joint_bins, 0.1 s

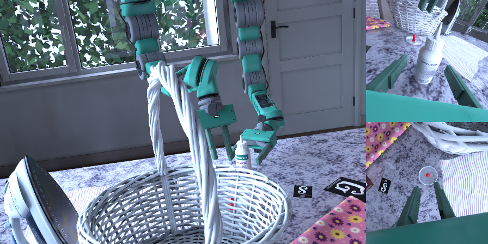R joints -8 23 40 44 147 101 154, 684 -149 139, 39 1 -92, 4 -100 0, 32. L joints -14 -20 28 77 85 -42 111, 523 -30 50, 64 -73 -23, -75 -66 0, 90. Torso joints 248. Base. Camera 1584 -412 540, -94 17 -29, 22 97 -13

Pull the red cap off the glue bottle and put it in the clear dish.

128 128 128 128 128 128 128 78 134 116 131 139 129 121 132 221 128 128 128 128
